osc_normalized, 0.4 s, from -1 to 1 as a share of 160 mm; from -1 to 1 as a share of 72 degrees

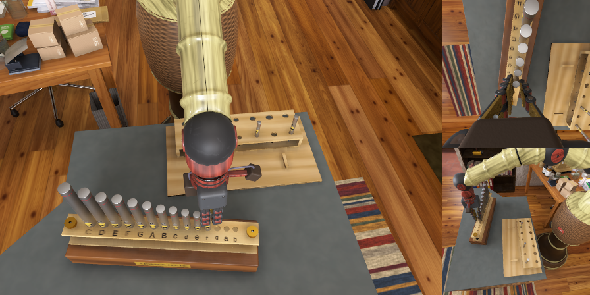R 758 -337 205, -1 0 -100, -93 37 1, 14. Camera 1012 -478 860, -49 32 -81, 52 85 2

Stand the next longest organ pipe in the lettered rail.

[0.000, 0.000, -0.055, 0.000, 0.000, 0.000, 1.00]
